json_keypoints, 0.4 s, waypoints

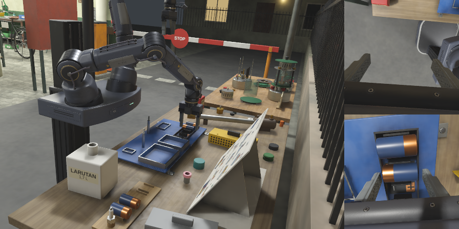R 448 173 52, 0 0 -100, 100 0 0, 73. L 161 467 471, 0 0 -100, 0 -100 0, 110. Base. Camera 891 -1067 592, -37 86 -35, 90 42 7
{"right": {"points": [448.7, 173.4, 172.0, 401.8, 173.0, 52.2, 495.0, 173.4, 51.9]}, "left": {"points": [161.1, 466.8, 590.8, 160.9, 401.7, 470.8, 160.9, 531.7, 470.7]}, "base": [0.0, 0.0, 0.000]}

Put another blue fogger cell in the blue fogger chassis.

{"right": {"points": [453.6, 122.2, 206.9, 401.7, 121.7, 87.1, 504.9, 122.2, 86.8]}, "left": {"points": [160.7, 466.8, 590.7, 160.7, 401.9, 470.7, 160.7, 531.9, 470.7]}, "base": [-0.1, 0.0, 0.000]}
